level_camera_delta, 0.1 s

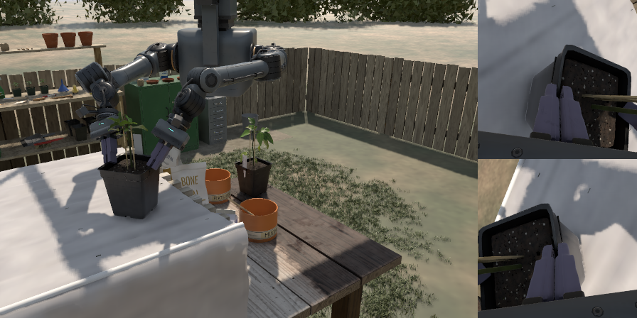R -380 444 1140, 15 78 -61, -89 37 26, 5. L -245 443 1101, -50 75 -43, -87 -43 26, 6. Base. Camera 1839, 0 36 93, 100 0 0

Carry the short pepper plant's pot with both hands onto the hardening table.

R500503500501500499529 L500504500501500501528 B500500500
